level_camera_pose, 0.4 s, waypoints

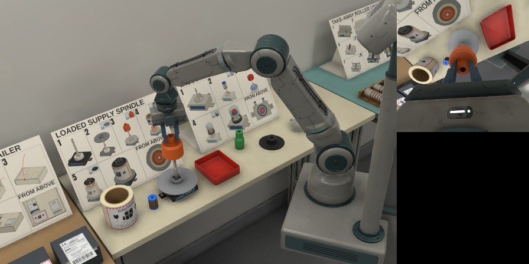R -162 905 1294, 0 100 -1, 98 0 20, 29. Base. Camera 1133, -4 56 82, 100 8 0
R459726574500600499598500520029 B500500500

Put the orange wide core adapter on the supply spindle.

R460737573500600499598500520014
